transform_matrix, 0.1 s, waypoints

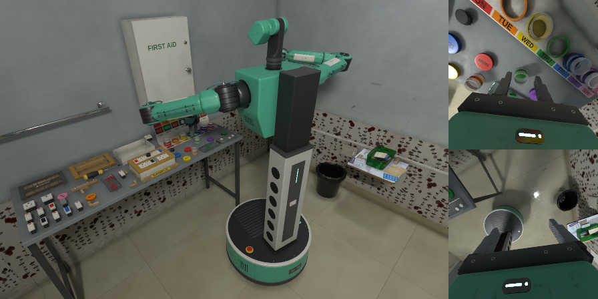R 404 -363 1075, 0 0 -100, -1 -100 0, 110. L 528 256 837, 0 0 -100, 64 -77 0, 50. Base. Camera -867 780 1605, 75 -40 -53, -49 -87 -3
right matrix: 1.000 -0.008 0.004 0.404 -0.008 -1.000 -0.002 -0.363 0.004 0.002 -1.000 1.075; gripper: 0.110
left matrix: 0.770 0.638 -0.003 0.528 0.638 -0.770 -0.005 0.256 -0.005 0.002 -1.000 0.837; gripper: 0.050
base: 0.000 0.000 0.000

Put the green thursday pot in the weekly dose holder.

right matrix: 1.000 -0.001 -0.001 0.404 -0.001 -1.000 0.000 -0.363 -0.001 0.000 -1.000 1.075
left matrix: 0.770 0.638 -0.005 0.510 0.638 -0.770 -0.003 0.245 -0.006 -0.001 -1.000 0.829
base: 0.000 0.000 0.001
